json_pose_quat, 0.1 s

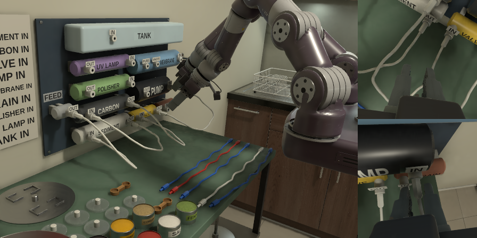R 666 -157 1068, 64 -20 -74, -1 -97 25, 21. L 553 47 1054, 60 23 -76, 37 -93 1, 21. Base. Camera -69 1041 1398, 49 -81 -32, -85 -53 6
{"right": {"position": [0.666, -0.157, 1.068], "rotation": [0.122, 0.933, 0.037, 0.336], "gripper": 0.021}, "left": {"position": [0.553, 0.047, 1.054], "rotation": [0.058, -0.922, -0.181, -0.339], "gripper": 0.021}, "base": [0.000, 0.000, 0.000]}

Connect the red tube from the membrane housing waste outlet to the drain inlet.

{"right": {"position": [0.638, -0.156, 1.096], "rotation": [0.129, 0.934, 0.002, 0.334]}, "left": {"position": [0.517, 0.055, 1.064], "rotation": [0.071, -0.915, -0.212, -0.336]}}
